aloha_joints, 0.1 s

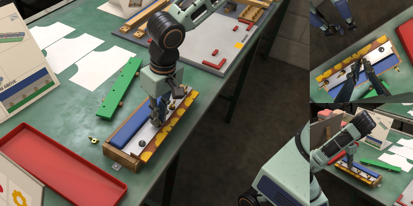R joints 27 51 68 120 -60 56 -105, 402 177 914, 0 -1 -100, 0 100 -1, 14. Torso joints 385. Base. Camera 12 571 1520, 51 -49 -70, -65 -75 5
[0.475, 0.882, 1.189, 2.094, -1.054, 0.974, -1.828, 0.10, 0.385, 0.000, 0.000, 0.000]

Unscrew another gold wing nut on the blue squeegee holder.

[0.515, 0.955, 1.259, 2.097, -1.118, 1.038, -2.281, 0.00, 0.386, 0.000, 0.000, 0.000]
